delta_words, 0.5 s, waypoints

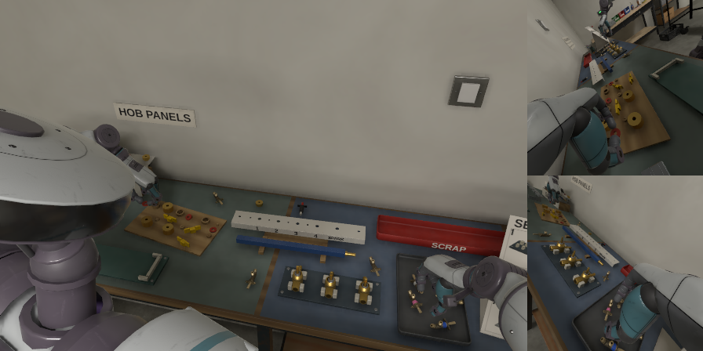R 371 857 656, -8 99 9, -19 -11 98, 28, tips 21 24 153, 22 91 155, 9 54 93. L -418 905 1094, 0 100 0, -97 0 25, 6, tips 24 -38 134, 27 -74 136, 9 -55 80. Base. Camera 954, -2 59 81, 100 3 0

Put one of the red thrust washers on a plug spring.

R right 0 close 1t500501500i500499500m500500500 L right 69 up 72 near 41 ccw 3 close 6t501494498i501506497m500500499 B500500500
